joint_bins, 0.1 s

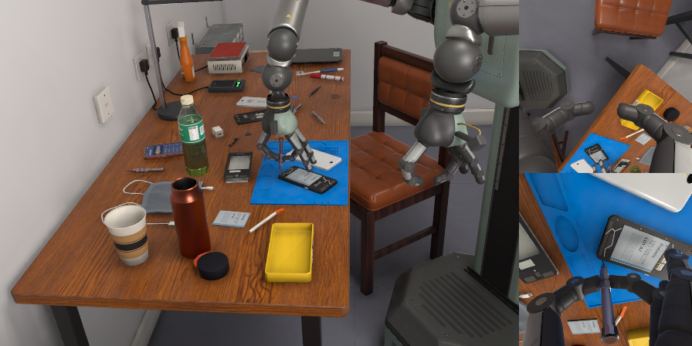R joints 111 33 -126 99 -61 13 15, 553 -201 61, 3 3 -100, -76 65 0, 5, tips 0 -13 129, 23 81 144, 0 10 131, -23 81 144. L joints 137 55 -123 125 -77 14 -25, 473 287 217, 18 1 -98, 98 -2 18, 26, tips 0 23 129, 23 -102 129, 0 -21 131, -23 -102 129. Torso joints 630. Base. Camera 1066 995 770, -30 -81 -49, -92 39 -8

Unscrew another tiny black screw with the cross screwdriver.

130 128 129 128 126 130 128 0 128 128 128 128 128 128 128 128 128 128 128 128 128 128 128 128 128 128 128 54 128 128 128 128 128 128 128 128 128 128 128 128 128 128 128 128
